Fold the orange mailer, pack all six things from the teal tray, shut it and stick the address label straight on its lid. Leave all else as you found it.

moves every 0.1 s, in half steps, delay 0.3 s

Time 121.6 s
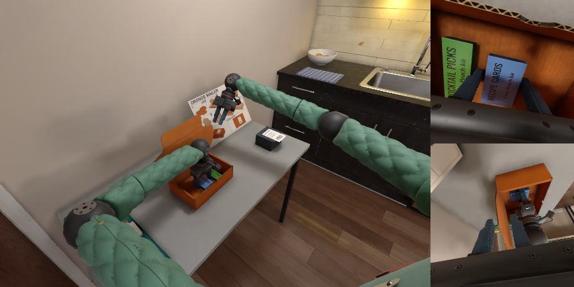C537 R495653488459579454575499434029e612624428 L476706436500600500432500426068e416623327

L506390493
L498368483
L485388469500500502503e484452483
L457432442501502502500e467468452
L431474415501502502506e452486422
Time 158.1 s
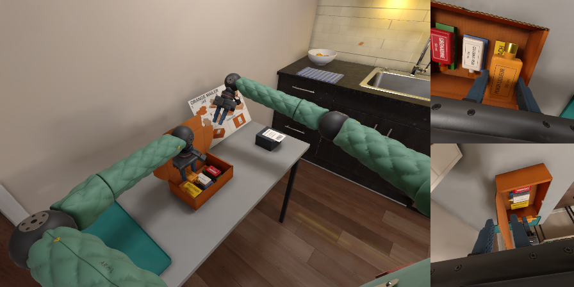C537 R494653487460579454575500434029e612623429 L462680423501600501432501427045e404610310

L502564500
L501548496
L503534497502500500511
L502518499
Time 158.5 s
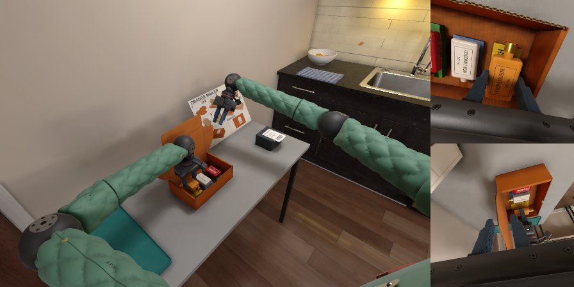C537 R495653488459579454575499433029e612623429 L462696423500600499433499426045e406616312

L502502499
hold
hold
hold
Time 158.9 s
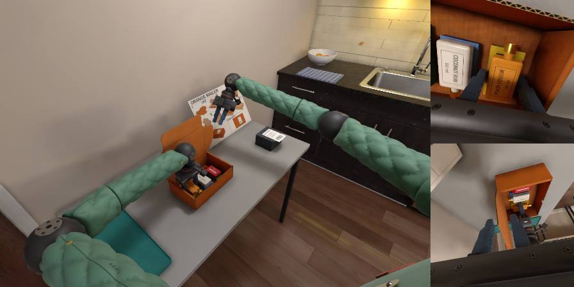C537 R494653488459579454575499434029e612623429 L462701423500600500433500426056e406619312

hold
L505444497
L506394491500498500497
R503496497 L497376481503484495500e487454484
R503498497500502500500 L485392463507468489500
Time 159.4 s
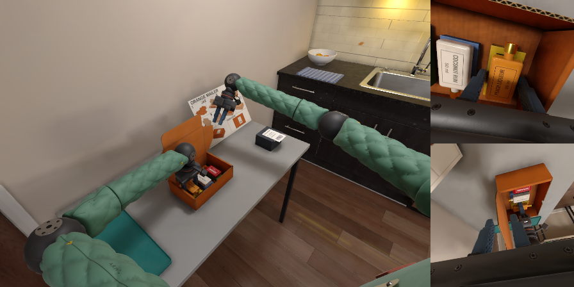C537 R494653488460579454575499434029e612623429 L462700423500600500433500426056e406617311

L466408448510450484494
L451422434514434479491
L444428428517424475500
R502498499 L443428430517424473495e468494381
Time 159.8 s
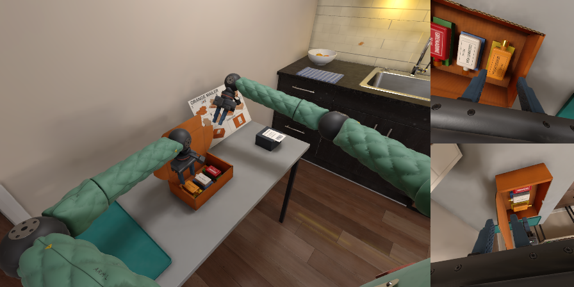C537 R494653488459579454574499433029e612624429 L460676418505600505446506416048e399608299

L444432443513426472500e477492393
R506500501 L444436461509426471496e486494416
L440450501501430465500
L434462539494434457495
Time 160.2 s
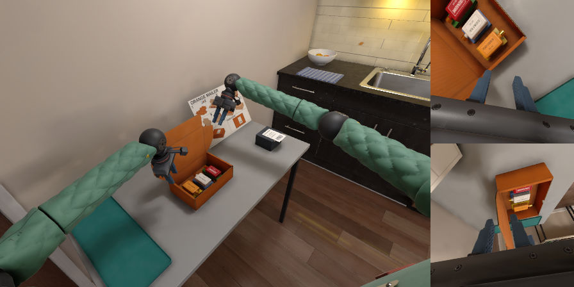C537 R494653488459579454574499433029e612624429 L448662405515597520494521402039e391606276

L433468563491434454500
R500500498 L439474563492440459500
L464480538496464474500
hold
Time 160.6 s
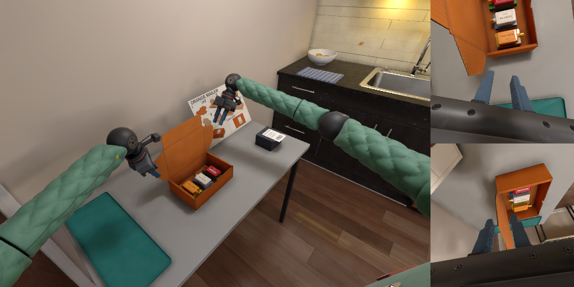C537 R495653488459579454574499433029e612624428 L432650406528590533556512418030e390606265

L503492497500498500500
L505494497
hold
hold
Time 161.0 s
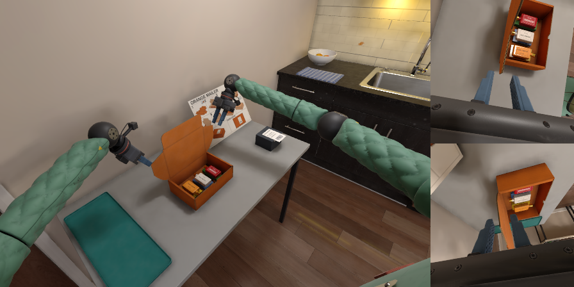C537 R494654488459579454574499433029e612624429 L425648413535587536574499432030e390607267

hold
R502498499 L502498500
R500498498
L504496499
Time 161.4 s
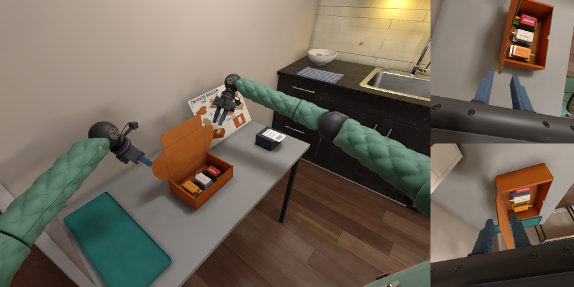C537 R494654488459579454574499433029e612624428 L425648413534587536574499433030e390607267

hold
R504496499
hold
R496508493 L507510504500500500497
